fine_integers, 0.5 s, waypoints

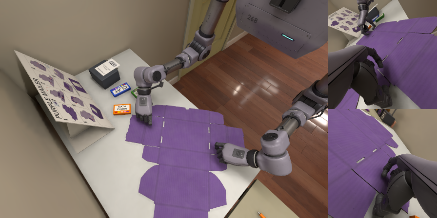R 431 -196 1, 7 8 -99, 64 76 11, 26, tips 15 18 108, 23 74 109, 5 43 75, -11 40 66, -27 38 60. L 300 170 15, 4 -10 -99, -34 94 -11, 26, tips 15 -18 108, 23 -75 109, 5 -44 74, -11 -40 66, -27 -38 59. Base. Camera 663 133 746, -38 -37 -85, -75 67 4
43146,-19598,61,10612,29175,1563,2585,1529,1808,10807,2343,7439,10917,500,4347,7454,-1128,3987,6635,-2704,3765,5992,29977,17004,1534,-5368,30694,-1630,2582,1542,-1835,10785,2346,-7482,10942,500,-4352,7398,-1132,-4021,6590,-2706,-3769,5936,0,0,0

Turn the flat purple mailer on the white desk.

43162,-19564,56,10612,29168,1568,2604,1557,1805,10811,2339,7458,10898,500,4288,7416,-1132,3965,6613,-2692,3769,5935,29787,16967,131,-5359,30731,-1638,2595,1564,-1873,10783,2338,-7496,10946,500,-4346,7345,-1135,-3953,6598,-2713,-3701,5946,-7,-23,-1
